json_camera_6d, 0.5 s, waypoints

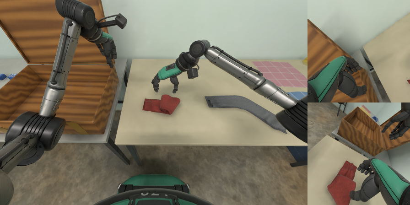R 55 -58 531, 4 62 78, -98 -13 16, 66, tips 15 6 124, 21 87 125, 4 87 125, -12 88 122, -27 88 109. L -181 -185 496, -1 61 79, 6 79 -61, 51, tips 15 -14 124, 21 -79 125, 4 -80 125, -12 -80 121, -27 -82 109. Base. Head 0 45. Camera 1285, 0 -61 -79
{"right": {"position": [0.055, -0.058, 0.531], "rotation": [-0.196, 0.774, -0.602, -0.980, -0.128, 0.155], "gripper": 0.066, "thumb": [0.015, 0.006, 0.124], "index": [0.021, 0.087, 0.125], "middle": [0.004, 0.087, 0.125], "ring": [-0.012, 0.088, 0.122], "little": [-0.027, 0.088, 0.109]}, "left": {"position": [-0.181, -0.185, 0.496], "rotation": [0.998, -0.045, 0.041, 0.061, 0.788, -0.612], "gripper": 0.051, "thumb": [0.015, -0.014, 0.124], "index": [0.021, -0.079, 0.125], "middle": [0.004, -0.080, 0.125], "ring": [-0.012, -0.080, 0.121], "little": [-0.027, -0.082, 0.109]}, "base": [0.000, 0.000, 0.000], "head": [0.001, 0.786]}

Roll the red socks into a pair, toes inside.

{"right": {"position": [0.093, -0.008, 0.558], "rotation": [-0.323, 0.747, -0.580, -0.910, -0.413, -0.025], "gripper": 0.066, "thumb": [0.015, 0.006, 0.124], "index": [0.021, 0.087, 0.125], "middle": [0.004, 0.087, 0.125], "ring": [-0.012, 0.088, 0.122], "little": [-0.027, 0.090, 0.109]}, "left": {"position": [-0.181, -0.185, 0.496], "rotation": [0.998, -0.045, 0.042, 0.061, 0.789, -0.612], "gripper": 0.051, "thumb": [0.015, -0.014, 0.124], "index": [0.021, -0.080, 0.125], "middle": [0.004, -0.081, 0.125], "ring": [-0.013, -0.080, 0.121], "little": [-0.027, -0.082, 0.109]}, "base": [0.000, 0.000, 0.000], "head": [0.002, 0.786]}
